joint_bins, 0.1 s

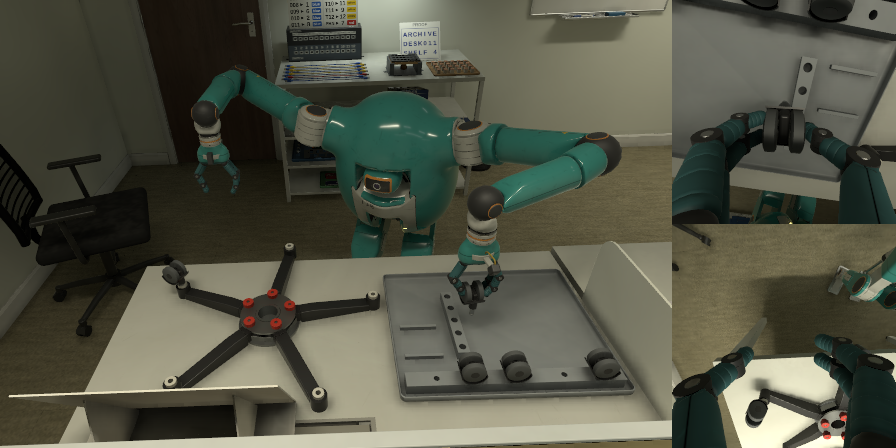R joints 115 138 -85 130 108 -88 -94, 284 -472 192, 1 0 -100, -35 94 0, 67, tips 0 -43 145, 12 41 147, -12 42 147. L joints 116 91 -86 117 -80 83 -11, 454 300 142, -1 3 -100, 45 -89 -3, 36, tips 0 27 145, 12 -26 147, -12 -26 146. Torso joints 377. Base. Camera 1292 286 872, -77 -29 -56, -34 94 -3

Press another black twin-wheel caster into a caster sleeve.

128 128 128 128 128 128 128 136 128 128 128 128 128 128 128 128 128 129 123 130 130 128 128 121 43 128 128 128 128 128 128 128 128 128 128 128 128 128
